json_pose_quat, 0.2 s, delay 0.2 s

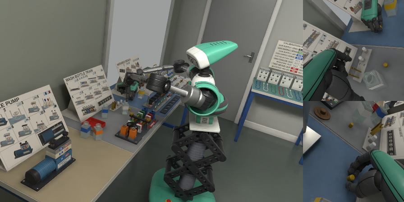R 527 -310 15, 0 -1 -100, 28 96 -1, 18, tips 15 31 125, 24 63 125, 6 64 125, -10 40 66, -21 39 60. L 546 -50 138, 1 0 -100, -53 85 0, 71, tips 15 12 123, 15 -105 124, 6 -44 75, -10 -40 66, -21 -39 60. Base. Camera 255 1543 882, 5 -91 -42, -98 -14 17
{"right": {"position": [0.527, -0.310, 0.015], "rotation": [0.001, 0.140, 0.990, -0.003], "gripper": 0.018, "thumb": [0.015, 0.031, 0.125], "index": [0.024, 0.063, 0.125], "middle": [0.006, 0.064, 0.125], "ring": [-0.010, 0.040, 0.066], "little": [-0.021, 0.039, 0.060]}, "left": {"position": [0.546, -0.050, 0.138], "rotation": [0.007, -0.274, 0.962, 0.000], "gripper": 0.071, "thumb": [0.015, 0.012, 0.123], "index": [0.015, -0.105, 0.124], "middle": [0.006, -0.044, 0.075], "ring": [-0.010, -0.040, 0.066], "little": [-0.021, -0.039, 0.060]}, "base": [0.000, 0.000, 0.000]}

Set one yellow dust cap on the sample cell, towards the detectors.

{"right": {"position": [0.526, -0.312, 0.016], "gripper": 0.011, "thumb": [0.015, 0.034, 0.125], "index": [0.024, 0.058, 0.125], "middle": [0.006, 0.058, 0.125], "little": [-0.021, 0.039, 0.059]}, "left": {"position": [0.552, -0.060, 0.141], "rotation": [0.006, -0.286, 0.958, 0.000], "gripper": 0.057, "thumb": [0.015, -0.001, 0.124], "index": [0.015, -0.097, 0.125], "middle": [0.007, -0.043, 0.075], "little": [-0.021, -0.039, 0.059]}}
